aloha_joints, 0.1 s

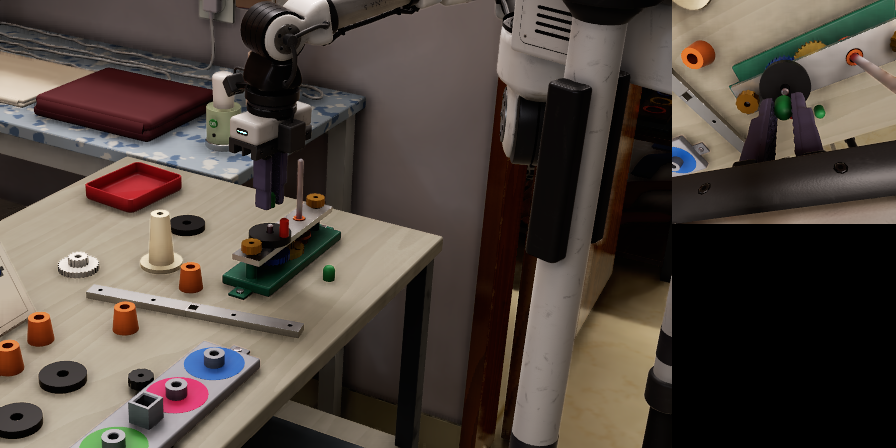R joints 51 105 -92 130 -79 79 71, 598 93 113, 1 1 -100, 12 -99 -1, 15. Torso joints 623. Base. Camera -397 1015 716, 62 -66 -43, -71 -70 4
[0.889, 1.841, -1.598, 2.264, -1.382, 1.372, 1.231, 0.14, 0.623, 0.000, 0.000, 0.000]

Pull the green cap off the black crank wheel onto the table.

[0.841, 1.838, -1.585, 2.207, -1.364, 1.397, 1.223, 0.00, 0.622, 0.000, 0.000, 0.000]
